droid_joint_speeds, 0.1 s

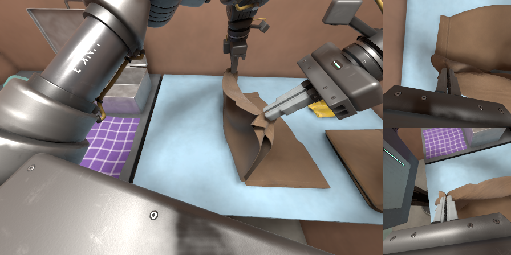R joints 117 39 -74 130 -57 37 -77, 346 -80 1142, -14 57 -81, 97 25 0, 3. L joints 119 -10 -129 51 -61 46 82, 660 11 1035, 11 -11 -99, -96 -25 -8, 4. Torso joints 664. Base. Head 17 54. Camera 120 19 1350, 56 17 -81, 30 -96 0

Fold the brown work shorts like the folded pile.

[0.00, 0.09, 0.01, 0.02, 0.00, 0.05, -0.04, 0.99, -0.01, -0.07, -0.04, -0.07, 0.00, 0.05, 0.00, 0.98, 0.000, 0.000, 0.000, 0.00, 0.00, 0.00]
